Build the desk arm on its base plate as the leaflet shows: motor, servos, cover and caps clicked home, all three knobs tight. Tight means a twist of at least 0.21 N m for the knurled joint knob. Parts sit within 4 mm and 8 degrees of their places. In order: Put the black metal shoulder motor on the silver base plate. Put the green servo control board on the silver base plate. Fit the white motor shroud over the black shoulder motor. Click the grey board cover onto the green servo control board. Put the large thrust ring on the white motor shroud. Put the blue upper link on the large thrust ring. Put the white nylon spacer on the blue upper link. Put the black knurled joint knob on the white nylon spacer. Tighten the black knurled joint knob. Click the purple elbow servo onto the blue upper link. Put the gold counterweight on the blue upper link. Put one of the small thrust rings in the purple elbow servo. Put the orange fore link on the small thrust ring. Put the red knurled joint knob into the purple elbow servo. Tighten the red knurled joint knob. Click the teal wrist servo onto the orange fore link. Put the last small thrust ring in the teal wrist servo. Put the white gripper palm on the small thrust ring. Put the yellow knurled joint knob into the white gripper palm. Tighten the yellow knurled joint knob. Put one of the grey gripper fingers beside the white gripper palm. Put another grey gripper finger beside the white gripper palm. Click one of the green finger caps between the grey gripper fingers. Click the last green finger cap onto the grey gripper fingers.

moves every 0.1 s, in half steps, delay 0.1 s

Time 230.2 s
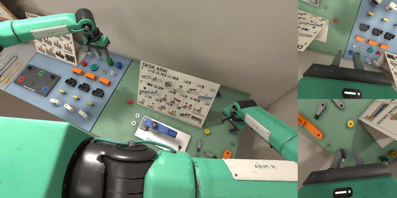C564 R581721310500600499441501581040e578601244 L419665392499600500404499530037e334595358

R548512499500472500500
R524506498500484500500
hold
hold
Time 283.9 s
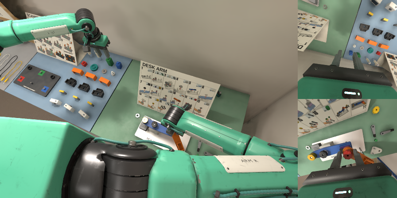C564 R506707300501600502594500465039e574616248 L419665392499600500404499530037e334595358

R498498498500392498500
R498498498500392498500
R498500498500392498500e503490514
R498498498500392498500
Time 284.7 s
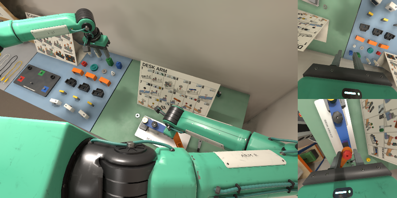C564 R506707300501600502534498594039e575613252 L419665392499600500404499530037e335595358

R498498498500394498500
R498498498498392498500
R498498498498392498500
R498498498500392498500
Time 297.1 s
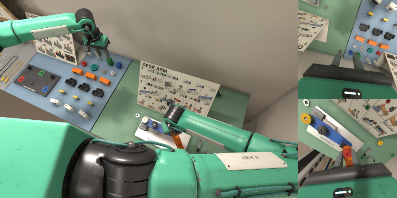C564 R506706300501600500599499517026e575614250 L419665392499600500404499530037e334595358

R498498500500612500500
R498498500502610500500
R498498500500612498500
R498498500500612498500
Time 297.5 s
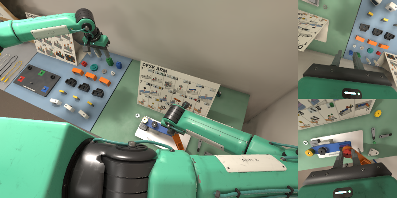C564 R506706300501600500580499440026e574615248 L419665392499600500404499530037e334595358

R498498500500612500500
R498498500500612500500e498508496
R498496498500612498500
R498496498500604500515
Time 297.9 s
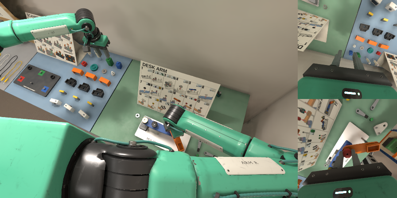C564 R506706300501600500511500401026e574617247 L419665392499600500404499530037e334595358

R498498498500566500513
R498498498500526500500
hold
R498498498500492500500
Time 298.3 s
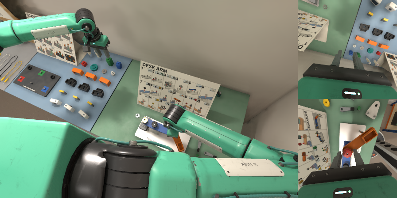C564 R506706300501600500481500402039e574618246 L419665392499600500404499530037e334595358

R498498496500456500500
R498498496500416498500
R498498498500396498500
R498498498500392500500
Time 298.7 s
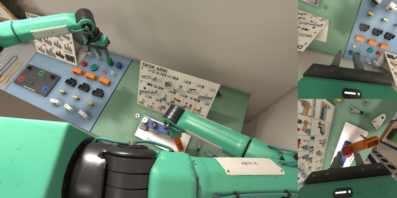C564 R506706300501600500531500405039e574617247 L419665392499600500404499530037e334595358

R500498498500392500500e503488514
R498498498500392500500
R498498498500392500500
R498498498498392500500
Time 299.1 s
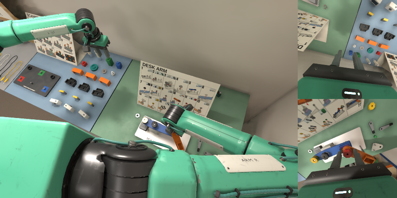C564 R506706300501600500589499454039e575615249 L419665392499600500404499530037e334595358

R498498498498392500500
R498498498500392500500
R498498498500392500500
R498498498500392500500
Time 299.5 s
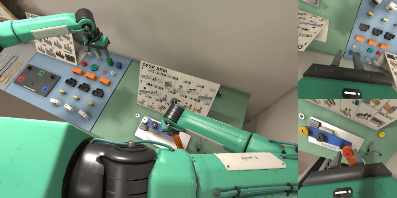C564 R506706300501600500595499531039e575614250 L419665392499600500404499530037e334595358

R498498498500392500500e503490514
R498498498500392500500
R498498498500392500500
R498498498498392500500
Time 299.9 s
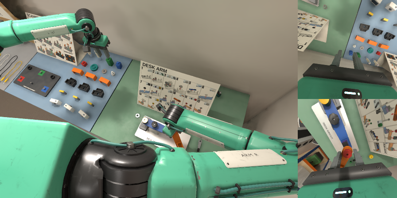C564 R506706300501600500545499589039e575612252 L419665392499600500404499530037e334595358

R498498498498392500500
R498498498500392500500
R498498498500392500500
R498498498500392500500
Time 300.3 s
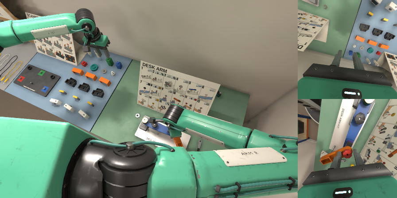C564 R506706300502600500470500595039e575611253 L419665392499600500404499530037e334595358

R498498498498390500500
R498498498500392500500e501490514
R498498498500392500500
R498498498500400500500
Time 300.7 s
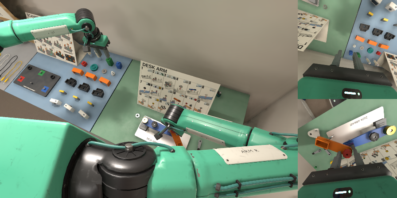C564 R506706300501600500411501545039e576609255 L419665392499600500404499530037e334595358

R498498498498436500500
R498498498500474500500
R498498498500496500500
hold
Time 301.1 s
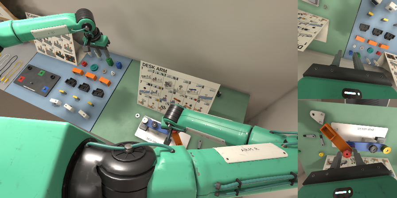C564 R506706300501600500402501518039e576609256 L419665392499600500404499530037e334595358

hold
R498500498500488500500
R500500498500476500500
R500500498500474500500
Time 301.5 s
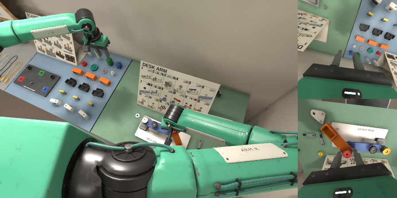C564 R506706300501600500400501510039e576609256 L419665392499600500404499530037e334595358

R500498500500480500500
R498498500500488500500
hold
hold
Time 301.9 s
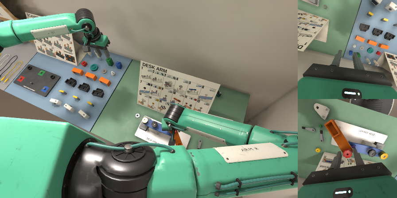C564 R507706300501600499400501500039e576609256 L419665392499600500404499530037e334595358

R498498498502502500461
hold
R498498496500500500500
hold
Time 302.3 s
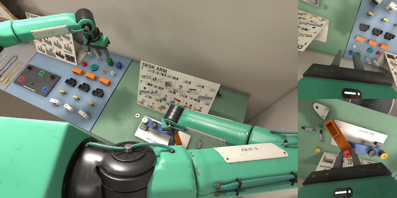C564 R507706300501600500400501500026e576609256 L419665392499600500404499530037e334595358

R498498498500508500500
R498498498500546500500
R498498498500586500500
R498498498500608500500
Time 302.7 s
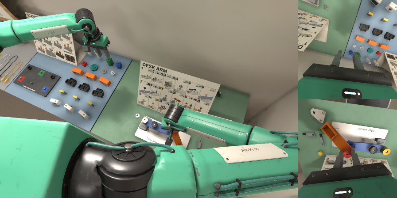C564 R507706300501600500405501531026e576609255 L419665392499600500404499530037e334595358

R498498498500614500500
R498498498500614500500
R498498498500614500500
R496498498500612500500
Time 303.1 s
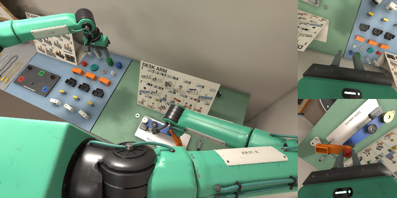C564 R507706300501600500458501591026e576611253 L419665392499600500404499530037e334595358

R496498498500614500500e498504502
R496498498500614500500
R496498498500612500500
R496498498502612500500
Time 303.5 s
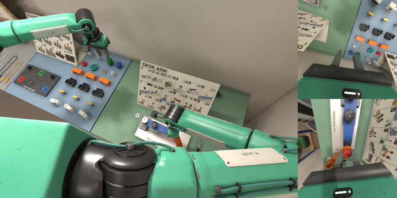C564 R507706300501600500538500592026e575612252 L419665392499600500404499530037e334595358

R496498500502614500500
R498498500500614500500
R498498500500612500500
R498498500502612500500
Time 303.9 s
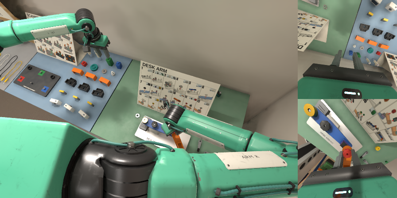C564 R507706300501600500594500535026e575613251 L419665392499600500404499530037e334595358

R498498500500614500500
R498498500500614500500
R498498500500614498500e498508498
R498498500500614498500
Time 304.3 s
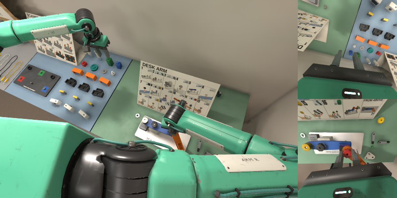C564 R506706300501600500589499455026e575615249 L419665392499600500404499530037e334595358

R498498500500614500500
R498498500500612500500
R498498498500614498500
R498498498500614498500
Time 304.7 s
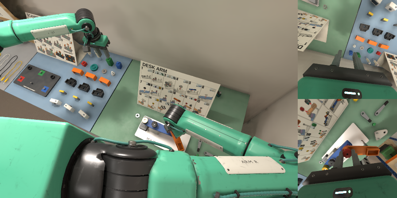C564 R506706300501600500527500404026e574617247 L419665392499600500404499530037e335595358

R500498498500606500515e498506496
R500498498500568500513
hold
R496498496500504500500
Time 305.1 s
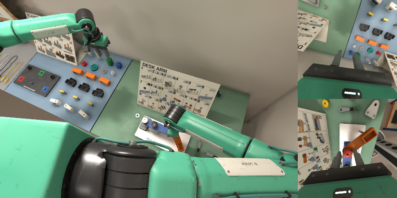C564 R507706300501600500477500403039e574617246 L419665392499600500404499530037e335595358

R498498498500494500500
R498498498500456500500
R498498498500416500500
R498498498500396500500
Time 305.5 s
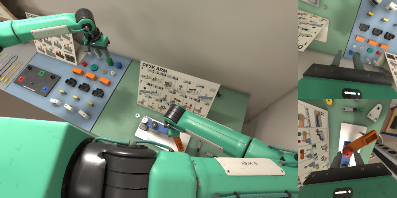C564 R507706300501600500507500400039e574617247 L419665392499600500404499530037e335595358

R498498498500392500500
R498498498500392500500
R498498498502392500500
R498498498502392500500
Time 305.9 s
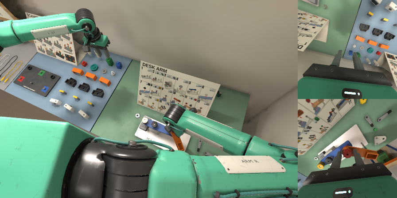C564 R507706300501600500576499434039e574615248 L419665392499600500404499530037e335595358

R498498498500392500500e503490516
R498498498500392500500
R498498498500392500500
R498498496500392500500
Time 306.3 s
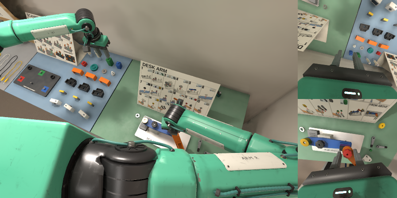C564 R507706300501600500600499507039e575614250 L419665392499600500404499530037e334595358

R498498498500392500500
R498498498500392500500
R498498498500392500500
R498498498500392500500
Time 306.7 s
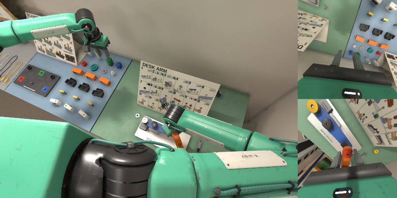C564 R507706300501600500566500575039e575613252 L419665392499600500404499530037e334595358

R498498498500392500500
R498498498500392500500
R498498498500390500500
R498498498500392500500e501492514
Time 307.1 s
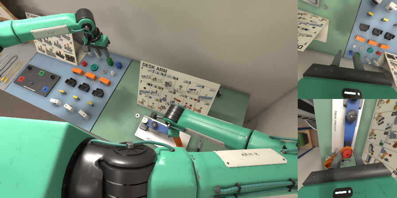C564 R507706300501600500493500600039e575612253 L419665392499600500404499530037e334595358

R498498498500394500500
R498498498500392500500
R498498496500390500500
R498496498500392500500
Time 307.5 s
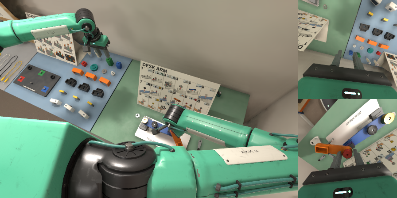C564 R507706300501600500425501566039e576610254 L419665392499600500404499530037e334595358

R498498498500398500500
R498498498500434500500
hold
R498498498
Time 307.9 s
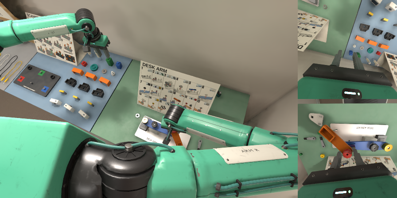C564 R507706300501600500403501523039e576609255 L419665392499600500404499530037e334595358

hold
R498498498500498500500
R498500500500488500500
R498500500500478500500
R498498500500478500500
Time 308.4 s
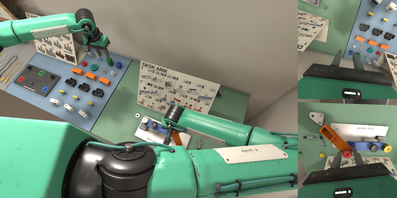C564 R507706301501600500402501517039e576609255 L419665392499600500404499530037e334595358

R498498498500482500500
hold
hold
hold
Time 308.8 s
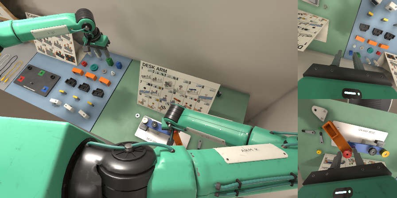C564 R507706300501600500400501507039e576609255 L419665392499600500404499530037e334595358

R498498500500500500496
hold
R498498498500500500496
hold
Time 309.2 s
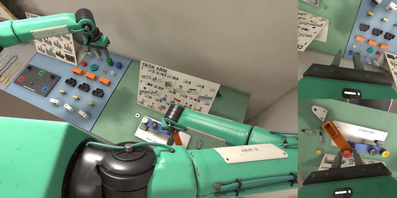C564 R507706301500600500400500507032e576609255 L419665392499600500404499530037e334595358

R498498498500500500496
hold
R498498498500500498496
hold
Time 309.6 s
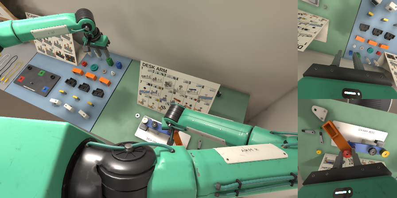C564 R507706301501600499400501507027e576609256 L419665392499600500404499530037e334595358

hold
hold
R498498498502522500496
R498498498502564500500
R498498498500594500500e500502500
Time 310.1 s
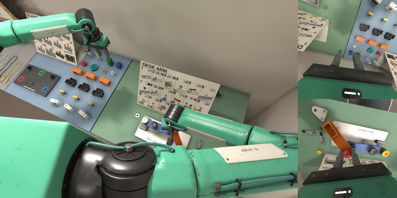C564 R507706301501600500402501518027e576610255 L419665392499600500404499530037e334595358

R498498498500604500500
R498498498500604500500
R498498498500604500500
R498498498500604498500
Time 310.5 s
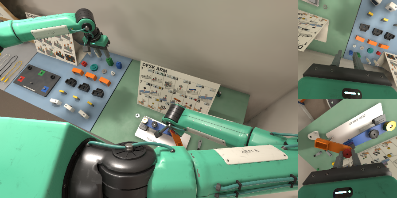C564 R507706301500600500440500580027e576610254 L419665392499600500404499530037e334595358

R498498498500606498500
R498498498500606500500
R496498498500604500500
R496498500500604500500
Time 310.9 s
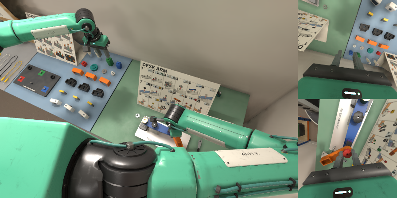C564 R507706300501600500512500599027e575612252 L419665392499600500404499530037e334595358

R496498500500606500500e498506500
R496498500500606500500
R496498500500604500500
R498498500500604500500
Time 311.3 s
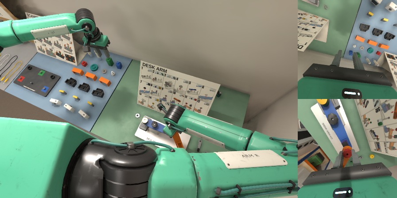C564 R507706300501600500577500563027e575613251 L419665392499600500404499530037e334595358

R498498500500606500500
R498498500500604500500
R498498500500604500500
R498498500500594500500
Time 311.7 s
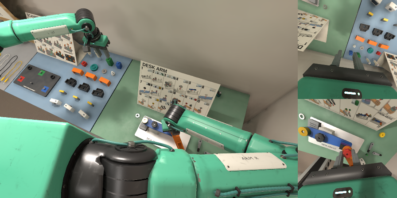C564 R507706300501600500600499493027e575615249 L419665392499600500404499530037e334595358

R498496500500574500500e498504502
R498496500500560500500
R498496500500554500500
R498496500500552500500
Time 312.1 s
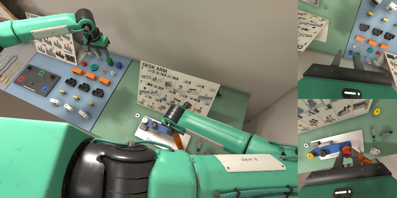C564 R507706301501600500583499444027e575615249 L419665392499600500404499530037e335595358

R498498498500552500500
R498496498500552500500
R498496498500552500500
R498496498500554500500
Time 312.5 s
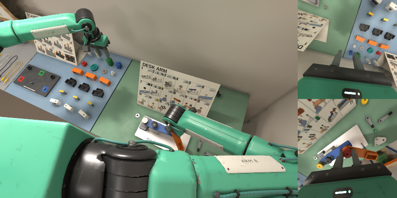C564 R507707301501600500556500417027e574616248 L419665392499600500404499530037e334595358

R498496498500552500500
R498496498500552500500
R498496498500552500500
R498496498500554500500
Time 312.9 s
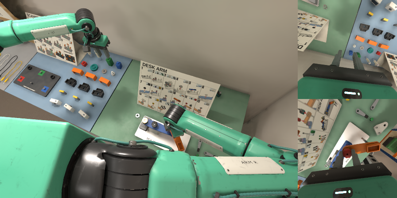C564 R507707301501600500521500402027e574617247 L419665392499600500404499530037e334595358

R498496498500554500500e498502502
R498496498500554500500
R498496498500552500500
R498496498500540500500
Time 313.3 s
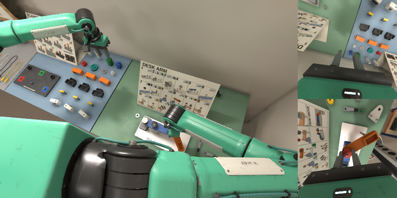C564 R507707301501600500482500402027e574618246 L419665392499600500404499530037e334595358

R498496498500522500500
hold
hold
hold
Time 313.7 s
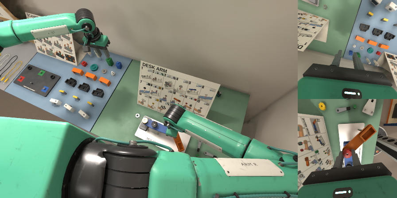C564 R507707301501600500469500405027e574618246 L419665392499600500404499530037e334595358

hold
hold
R498494498
hold
hold
R498494498500500500515
R498494498500500500513
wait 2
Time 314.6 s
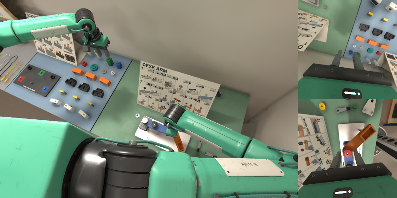C564 R507706301501600500469500405040e574618246 L419665392499600500404499530037e334595358

R500500498500478500500
R500500498500436500500
R498498498500404500500
R498498498500392500500
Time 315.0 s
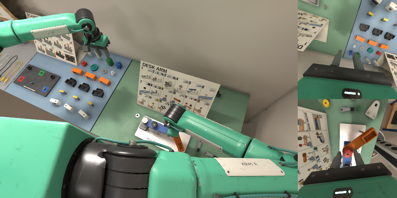C564 R507706301501600500498500400040e574617247 L419665392499600500404499530037e335595358

R498498498500392500500
R498498498500392500500
R498498498500392500500e503490516
R498498498500392500500
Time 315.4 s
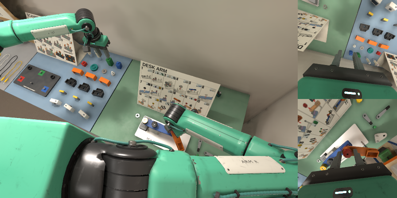C564 R507706301501600499569499428040e574615249 L419665392499600500404499530037e334595358

R498498498502390500500
R498498498500392500500
R498498498500392500500
R498498498500392502500
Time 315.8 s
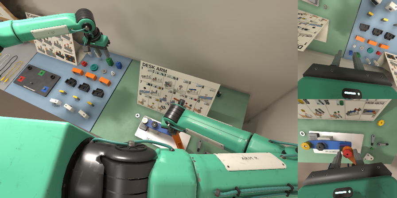C564 R507706301501600500600499498040e575614250 L419665392499600500404499530037e334595358

R498498496500416500500
R498498498500458500500
R496498498500488500500
R498498498
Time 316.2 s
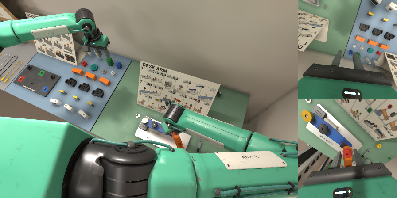C564 R507706301501600500589499545040e575613251 L419665392499600500404499530037e334595358

hold
hold
R498500498500498500500
R500500498500498500496
